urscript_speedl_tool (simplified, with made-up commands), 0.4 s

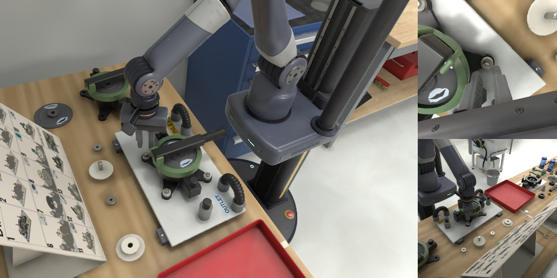R -86 670 574, 0 100 0, -100 0 0, 18. Base. Camera 740, 10 74 67, 99 -13 0

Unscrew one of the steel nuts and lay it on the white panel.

speedl(in_tool([0.001, 0.000, 0.073, 0.00, 0.00, 0.00]), a=5)
rq_move(214)
set_base([0.000, 0.000, 0.000])
